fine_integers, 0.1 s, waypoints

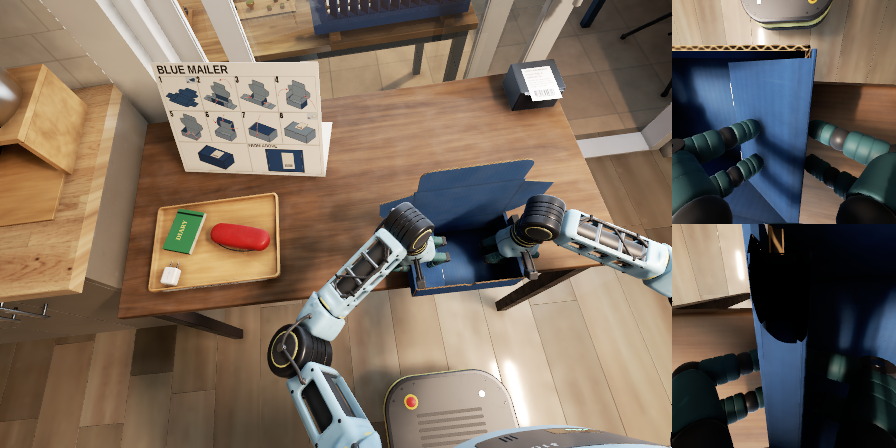R 466 -114 0, 0 1 -100, 3 100 1, 4, tips 19 -11 106, 19 9 106, -19 9 106, -19 -10 106. L 466 99 47, 0 -18 -98, 1 98 -18, 37, tips 19 26 111, 19 -27 111, -19 -26 111, -19 26 110. Base. Camera 228 236 859, 41 5 -91, -11 -99 -10
46558,-11394,19,404,31380,176,382,1861,-1070,10596,1857,932,10593,-1857,947,10618,-1857,-1002,10556,46621,9880,4738,-179,-31279,2780,3689,1852,2626,11085,1857,-2683,11108,-1857,-2645,11070,-1857,2621,11050,0,0,0

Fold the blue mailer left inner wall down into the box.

46378,-11387,-680,504,31397,-48,0,1864,-509,10138,1857,-17,9719,-1857,-68,9707,-1857,49,9769,46611,10022,2482,-309,-31398,342,3783,1853,2721,11087,1857,-3006,11131,-1857,-2958,11134,-1857,2681,11079,-26,4,0
